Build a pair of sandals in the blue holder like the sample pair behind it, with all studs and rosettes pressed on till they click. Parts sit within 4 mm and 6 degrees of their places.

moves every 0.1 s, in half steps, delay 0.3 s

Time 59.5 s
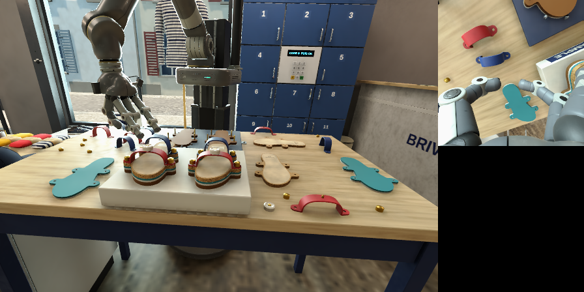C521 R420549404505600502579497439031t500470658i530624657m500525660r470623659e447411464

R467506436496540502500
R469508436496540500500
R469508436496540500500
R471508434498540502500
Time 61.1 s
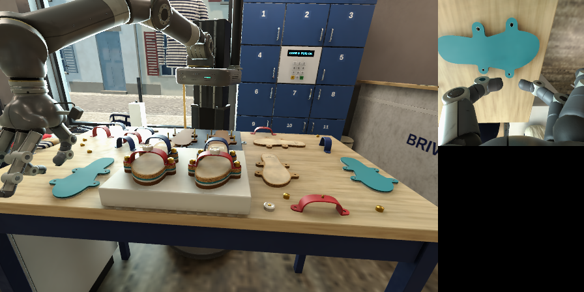C521 R398560358499600496493496400028t500473658i530624657m500525660r470623659e442457443

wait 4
R498516500
R498532502
R498538502
R500532500498500498500
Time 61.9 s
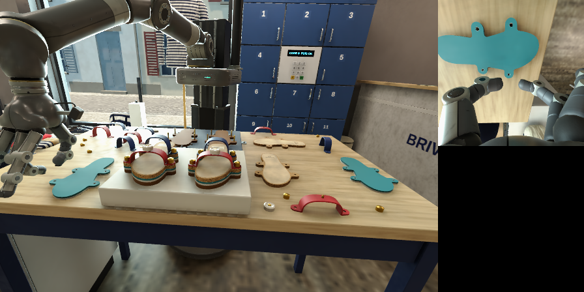C521 R398560358499600495494495400028t500473658i530624657m500525660r470623659e442458443

R500524500
R500516500
R500506500
hold
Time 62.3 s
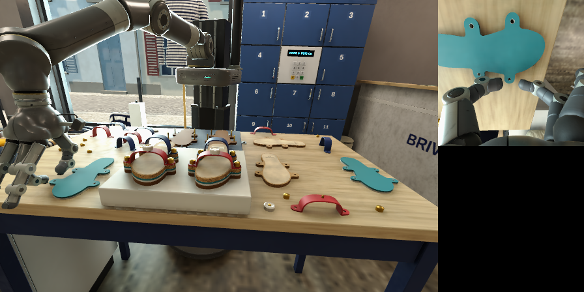C521 R398568358500600495494495400028t500473658i530624657m500525660r470623659e441462442

hold
Rt500503500m500495500
Rt500504500
Rt500504500m500495500
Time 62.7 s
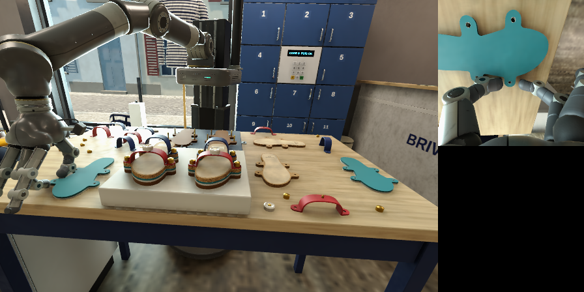C521 R397569358500600495494495400028t500473658i530624657m500525660r470623659e441463442

Rt500504500m500495500
Rt500504500m500495500
Rm500495500
Rt500504500m500495500
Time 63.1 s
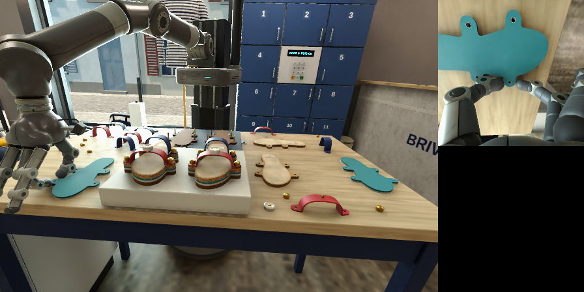C521 R397569358500600495494495400020t500476658i530624657m500520660r470623659e441463442

Rt500500499m500499499
Rt500505496i500498503m500491494r500499500
Rt500510493i500495504m500483489r500496503
Rt500514492i500493506m500478486r500493506
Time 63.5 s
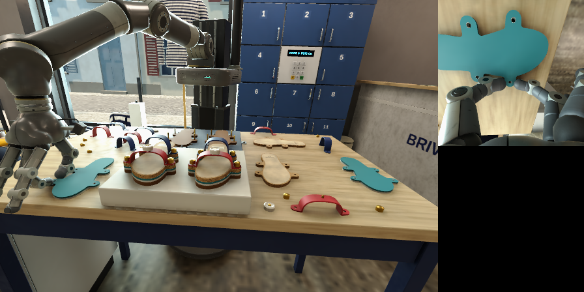C521 R397569358500600495494495400014t500478659i530624657m500516661r470623659e441462442

Ri500492506r500494505
Rt500515492i500492506m500476486r500495504
Ri500492506r500495503
Ri500492505m500476485r500496503
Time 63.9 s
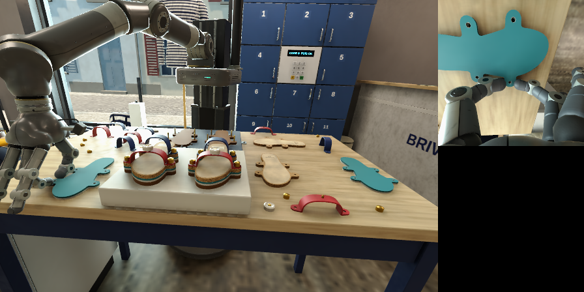C521 R397569358500600495494495400014t500478658i530618662m500516660r470614666e441463442

R500498500i500492505r500498501
R500492500i500492505
R500482500i500492505r500501499
R504464504i500492504
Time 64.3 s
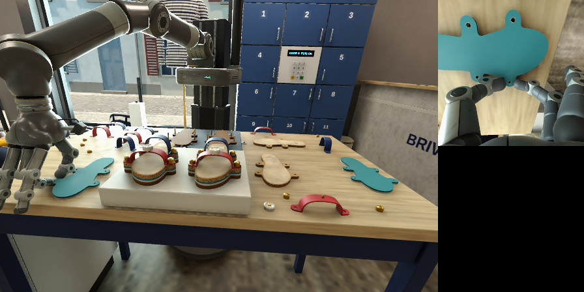C521 R397569358500600495494495400014t500478659i530608669m500516661r470607671e441462442

R509450509i500492504e520450502
R518444521
R527444532
R536448545
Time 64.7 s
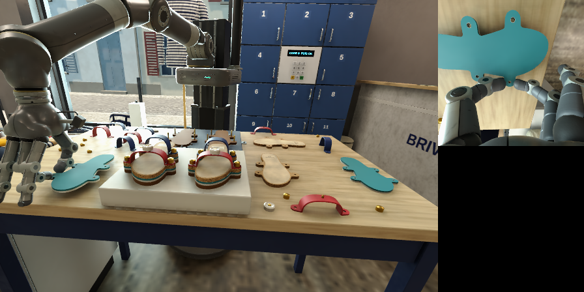C521 R398562359500600494494494400014t500478659i530599674m500515661r470603673e443455443

R545454559
R556462568
R562468575
R564476579
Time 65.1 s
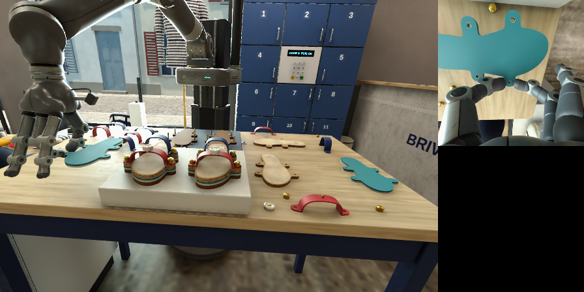C521 R406550369500600494494494400014t500478659i530596676m500515661r470603673e451434448

R565480581
R565484581
R564484579
R566484579e542446547
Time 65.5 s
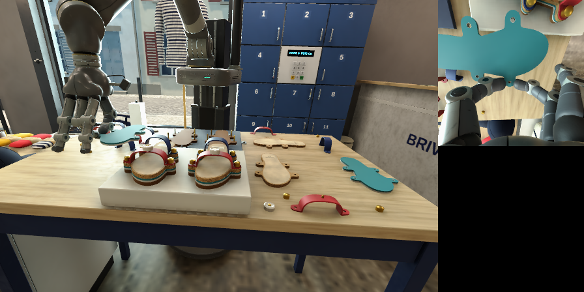C521 R420545386500600494494494400014t500478659i530596676m500515661r470603673e460415458

R565486581
R565492581
R562498577
R556508570
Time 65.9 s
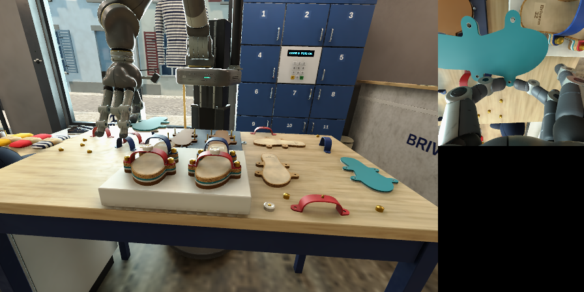C521 R435541404500600494494494400014t500478659i530596676m500515661r470603673e469402469

R549518560
R540530545
R527538534
R516542519
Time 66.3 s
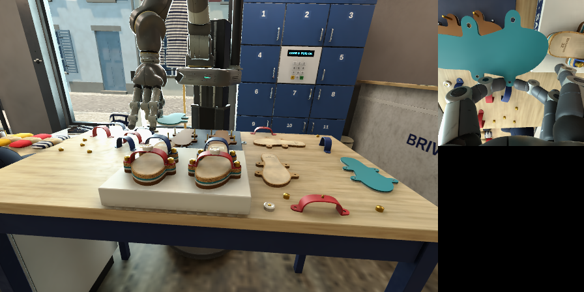C521 R448543420500600494494494400014t500478659i530596676m500515661r470603673e473395477

R507540507
R502524502
hold
hold
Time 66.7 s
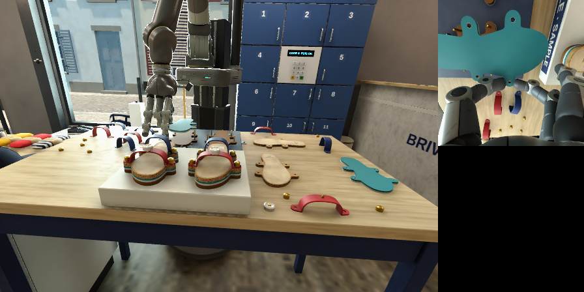C521 R452552425500600495494495400014t500478659i530596676m500515661r470603673e473397474

hold
hold
hold
hold
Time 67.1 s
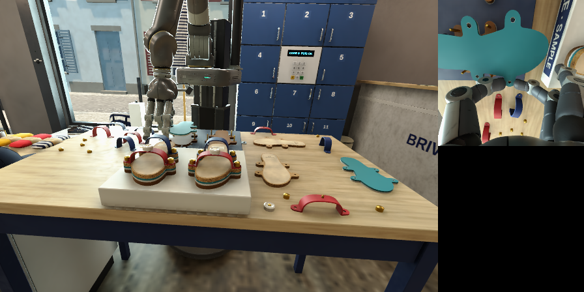C521 R452553425500600495494495400014t500478659i530596676m500515661r470603673e473398473

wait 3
R498502520502500498500
R497508538504500498500
R496512546506500500500
R498514544506500500500
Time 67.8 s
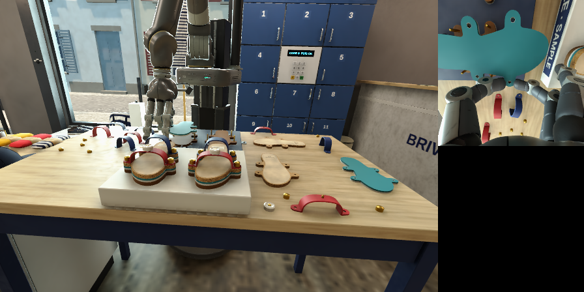C521 R452553427501600495494495400014t500478659i530596676m500515661r470603673e472398474

R498518528
R497520512502500500500
R500520504
R502520500
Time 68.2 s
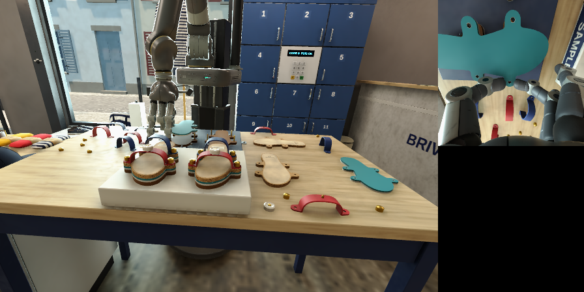C521 R451556435501600498494498400014t500478659i530596676m500515661r470603673e470398474

R500518500
R498518500
R500518500
R500516500
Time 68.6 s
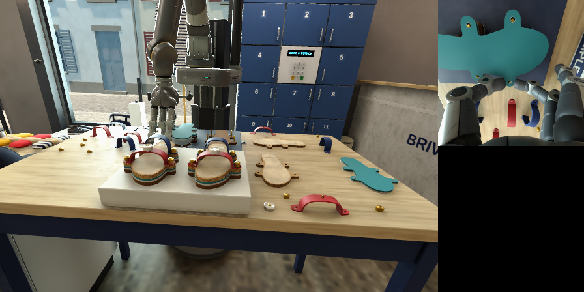C521 R451560436501600499494499400014t500478659i530596676m500515661r470603673e469400470

R500508500
hold
hold
Rt500512493i500499500m500482490r500504498
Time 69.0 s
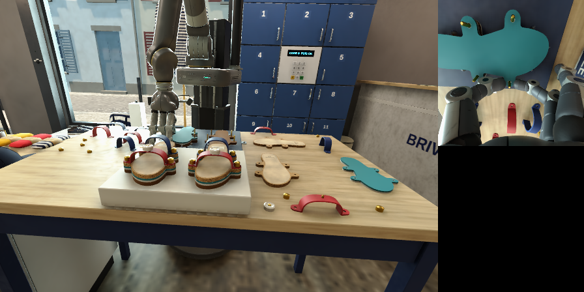C521 R451564436501600499494499400014t500478659i530596676m500515661r470603673e467402468

Rt500504498m500494497r500501499
Rt500499500i500501500m500501500r500499500
Rt500498500i500501500m500502500r500499501
Rt500496500m500504500r500496502
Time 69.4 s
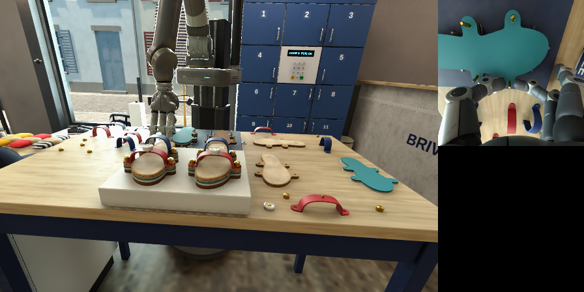C521 R451564436501600499494499400014t500478659i530595676m500515661r470604673e467402468

Rt500495500i500501499m500506500r500498501
Rt500499500i500515492r500512492
Rt500501499i500519489r500516489
Rt500502499i500519488m500501499r500514490
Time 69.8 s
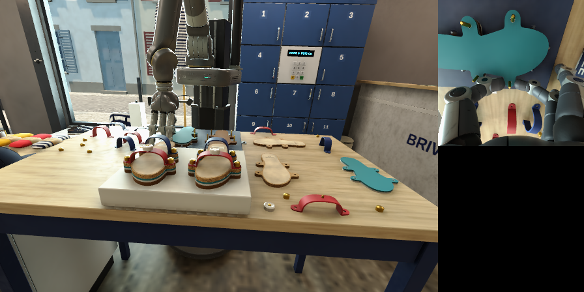C521 R451564436501600499494499400020t500475659i530596676m500518661r470600675e467403468

Rt500502499i500515489r500512491
Ri500511492r500510492
Ri500507494
hold
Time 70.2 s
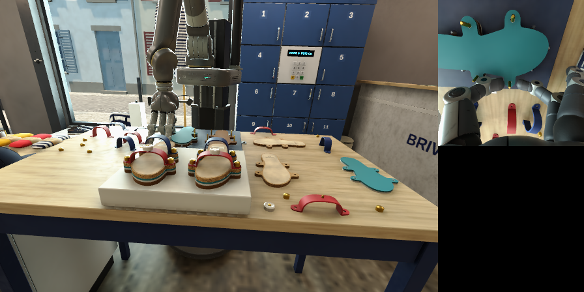C521 R451564436501600499494499400022t500476658i530617663m500521660r470617663e467403468

R500498500i500502498
R500488500r500501499
R500476500t500497500i500503497m500504500
R500464500i500504496e520478524
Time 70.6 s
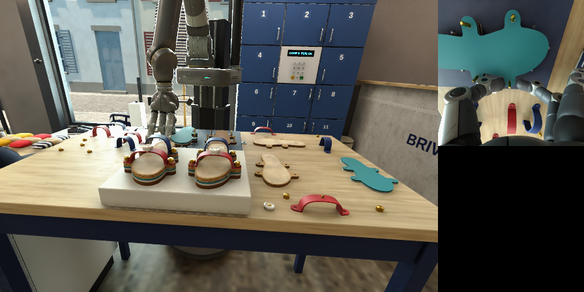C521 R451564436501600499494499400021t500477658i530621660m500521660r470624658e467402468

R502458502500502500500t500497500m500503500e526474530
R516456505500510500500i500503497e531472534
R533458507500518500500
R555466510500526500500
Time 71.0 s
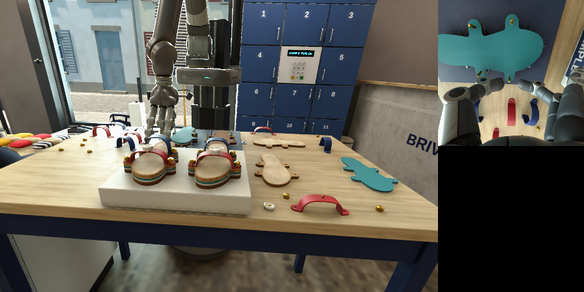C521 R451556436501600499493499400027t500474658i530621660m500524660r470624657e471398473

R575476514500532500500i500503497
R590488517500538502500
R598496520500542502500i500503497
R602502520500546500500i500503497
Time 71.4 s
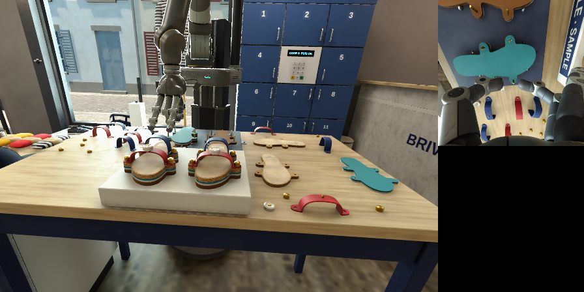C521 R463549438501600498474498403028t500474658i530619662m500525660r470625657e481392482

R602506522500548500500i500503497
R602508522500548500500i500503497
R604508520500548500500
R602508520500550502500
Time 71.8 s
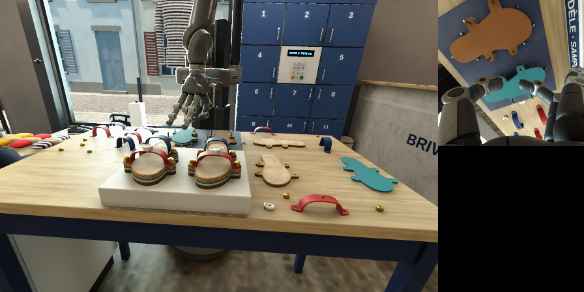C521 R485549443499600498442498418028t500473658i530617663m500525660r470625657e498392488

R602508522498550502500e588520547
R604508520498550500500i500506495e584524551
R604508520500548500500
R602508520500546500500
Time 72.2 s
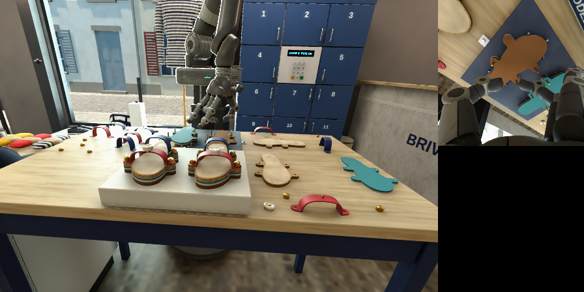C521 R508551447497600498416496446028t500473658i530615665m500525660r470625657e517395497

R602510522500546500500i500505496
R600512520500544500500i500505496
R598514520500542500500i500505496e547530536
R588516517500536500500i500504496e527522516
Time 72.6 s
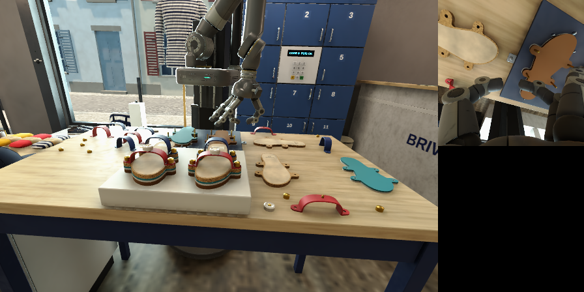C521 R531552452496600499402496481028t500473658i530619662m500525660r470625657e534402509

R571518514500526500500i500503497e516516501
R543522509500516498500e507512487
R518524503500508498500e505510482
R504516500
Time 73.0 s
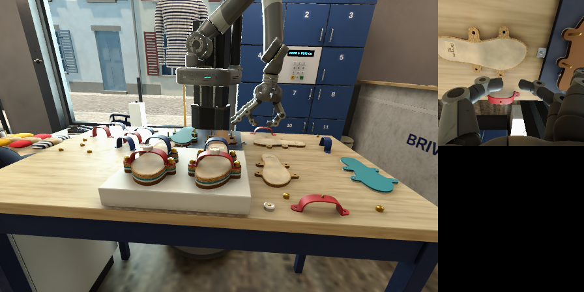C521 R550556456494600501400494508028t500473658i530623658m500525660r470625657e542409514

hold
hold
hold
hold
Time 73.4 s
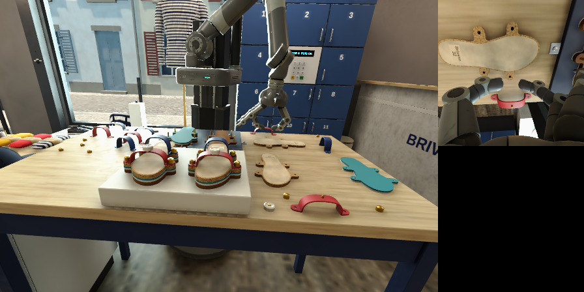C521 R553560456495600501401495512028t500473658i530624657m500525660r470625657e543410512

hold
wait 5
R500514504
R499532508
R499538508
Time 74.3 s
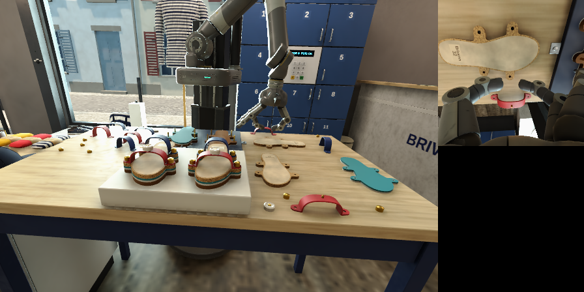C521 R553560456495600501401495512028t500473658i530625657m500525660r470625657e543410512

R500534506
R500524504
R500514502500502500500
R498506500
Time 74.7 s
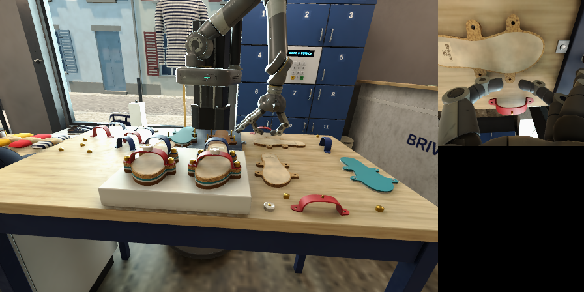C521 R553567458495600501401495512028t500473658i530625657m500525660r470625657e546414509

hold
hold
R500500500t500504500m500496500
Rt500505500m500495500
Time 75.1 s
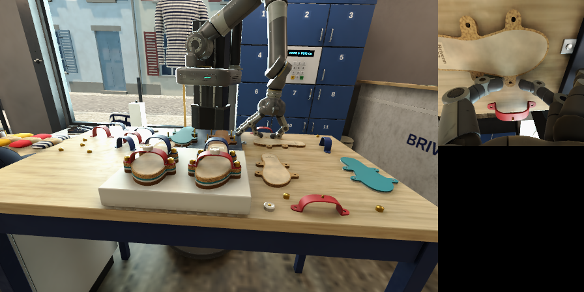C521 R553569458495600501401495513028t500473658i530625657m500525660r470625657e547416508

hold
Rt500504500m500495500
Rm500495500
Rt500503500m500495500
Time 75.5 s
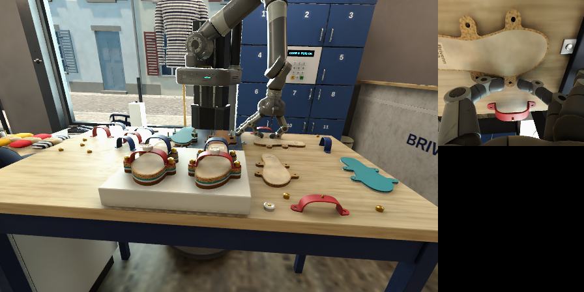C521 R553569458495600501401495512020t500477658i530625657m500521660r470625657e547416508

Rt500498500m500495500
Rt500501499i500499501m500496498r500499500
Rt500507496i500494505m500488493r500495504
Rt500513493i500493506m500482489r500493506
Rt500514492i500492506m500479487r500492506
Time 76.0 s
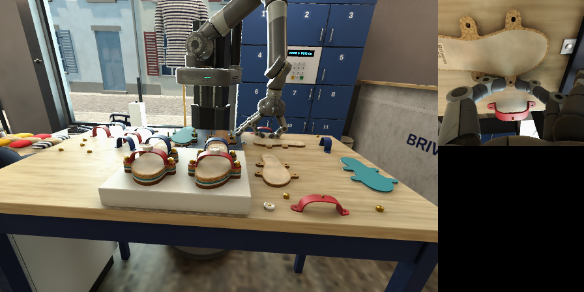C521 R553569458495600501401495512015t500478658i530624657m500516660r470624657e547416508

Rt500516492i500492506m500478487r500492506
Ri500492506m500477486r500492506
Ri500492506r500492506
Ri500492506
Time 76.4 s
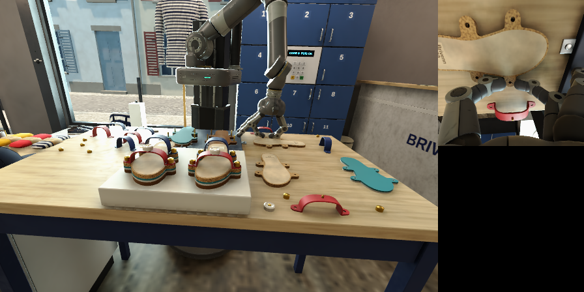C521 R552569458495600501401495513014t500479658i530618662m500516660r470618662e547416508

Rr500492505
R504494500i500492505r500492505
R502484500500498496500
R496468498500492496500i500492505r500492505
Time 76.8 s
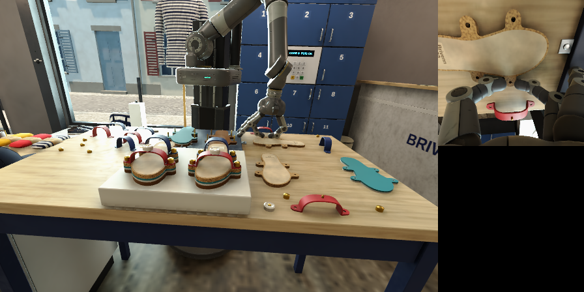C521 R552569458494600501401493513014t500479658i530616664m500516661r470615664e547416509

R488454497500484498500i500492505r500492505
R477448492500480498500i500492505r500492505
R463450489500478500500i500492505r500492504
R446456482500474500500i500492504r500492504
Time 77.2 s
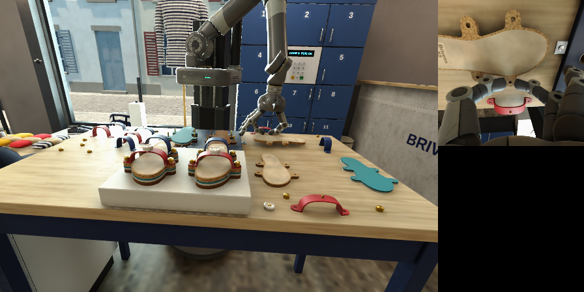C521 R551562458495600500400495506014t500479659i530606670m500516661r470606670e543411511

R432464477500470500500
R418474472500464502500
R409482471500460502500
R405488469500458500500
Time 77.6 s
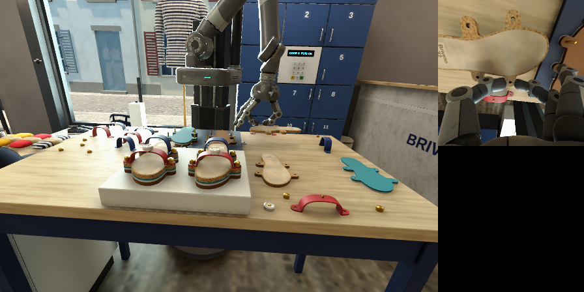C521 R540552454495600499401495486014t500479659i530597675m500516661r470597675e532401508

R401492468500456500500i500499500r500499501
R401496468500454502500
R403498470500454502500
R403498470500454500500
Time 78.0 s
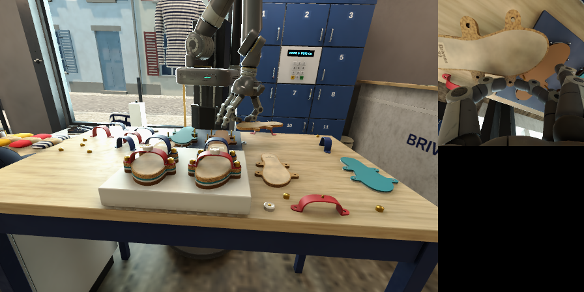C521 R519549447496600497411495454014t500479659i530595676m500516661r470596676e518395499

R401496468500454500500
R401496468500456502500
R403498470500456502500
R403498470500456500500
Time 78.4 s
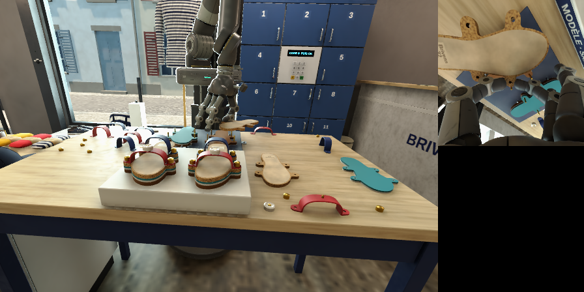C521 R497549440497600496433495426014t500479659i530595676m500516661r470595677e502393489

R401498468500458500500
R401498468498460500500
R405500469498462500500
R409504471500466500500
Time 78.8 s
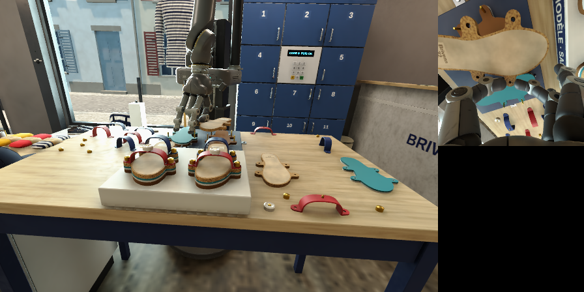C521 R475548432498600495462495408014t500479659i530595676m500516661r470595677e485392482

R420510474500472500500
R448514482500480500500
R475516492500490500500
R490512497
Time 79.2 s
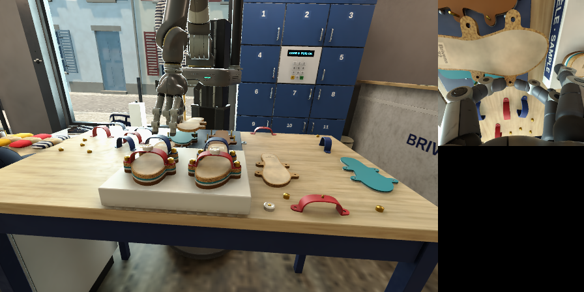C521 R456550426500600494488494401014t500479659i530595676m500516661r470595677e470395477

R498504498498500502500
hold
hold
hold
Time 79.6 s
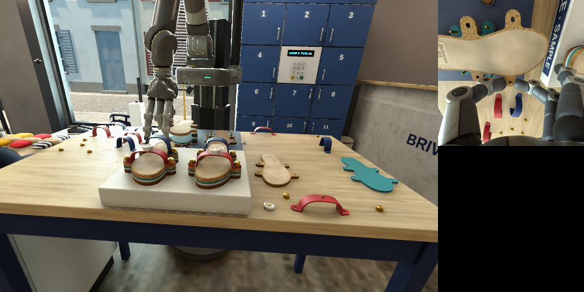C521 R452552425499600494493494400014t500479659i530595676m500516661r470595677e467397475

hold
R500500500500498498500
hold
hold
hold
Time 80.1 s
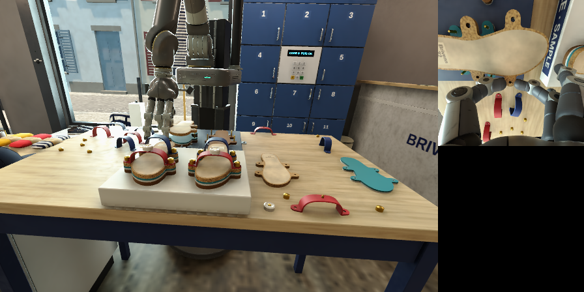C521 R452552425499600494493494400014t500479659i530595676m500516661r470595677e466397475

R498502522502500502500
R495508543504500502500
R496514550504498502500
R496518546504498502500
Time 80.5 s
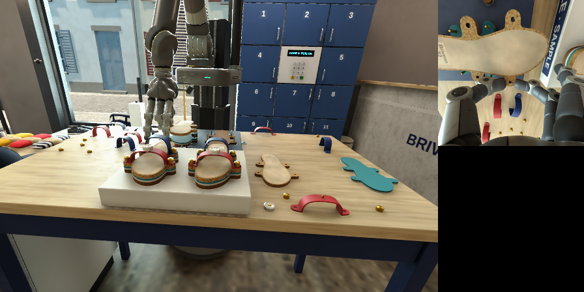C521 R452552425500600494493494400014t500479659i530595676m500516661r470595677e467396476

R498520528
R499520510502500500500
R500518502
R500518500
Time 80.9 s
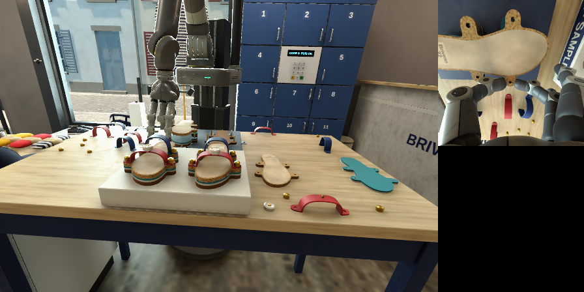C521 R451556436498600497494497400014t500479659i530595676m500516661r470595677e466396475

R500518500
R500516500
R500508500
R500502500
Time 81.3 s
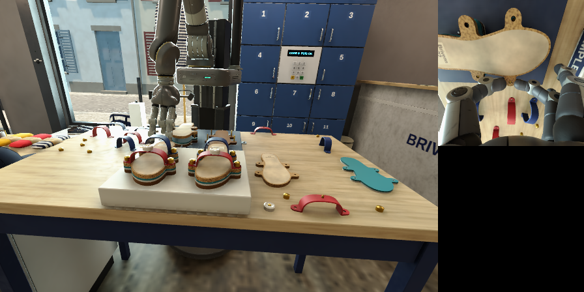C521 R451560436498600498494497400014t500479659i530595676m500516661r470595677e464399472

hold
hold
Rt500508496m500487493
Rt500501500m500499500
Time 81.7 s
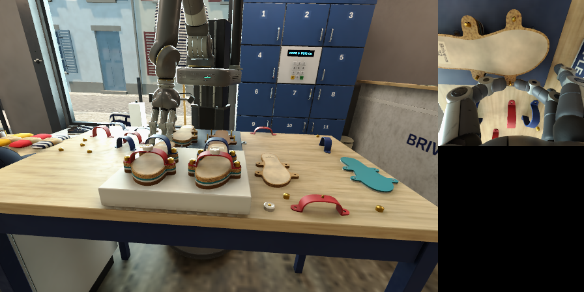C521 R451561436499600498494497400014t500479659i530595676m500516661r470595677e464400471

Rt500498500m500501500
Rt500497500m500503500
Rt500495500m500505500
Rt500498500i500511494r500511494
Ri500520489m500503499r500517491
Rt500501499i500520488m500501499r500521487
Ri500514490r500516489
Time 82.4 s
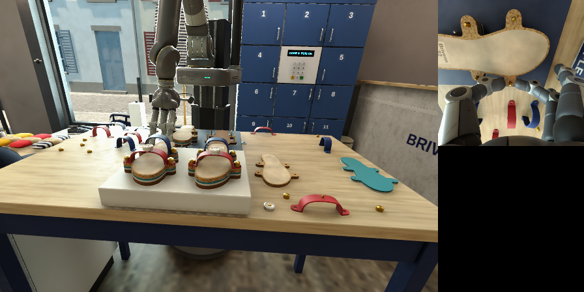C521 R451562436498600497494497400020t500476659i530595676m500519661r470595677e464400471

Ri500511491r500512491
Ri500508494r500509493
Ri500504497
Ri500503498
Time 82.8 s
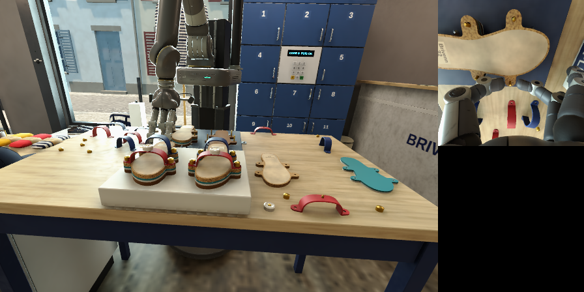C521 R451561436498600497494497400021t500476658i530616663m500521660r470617663e464400471

R500494500i500502498r500501499
R500484500
R500468500
R498454500r500502498
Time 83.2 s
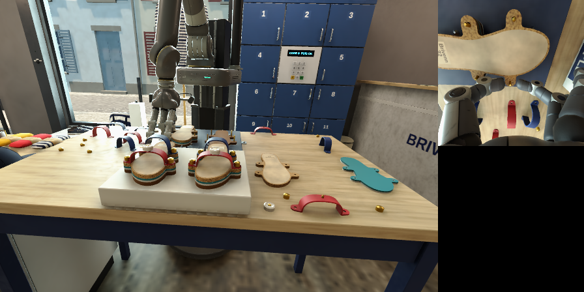C521 R451561436498600498494497400021t500476658i530623658m500521660r470624658e464400471

R500448500
R502454500
R500470502
R498488502
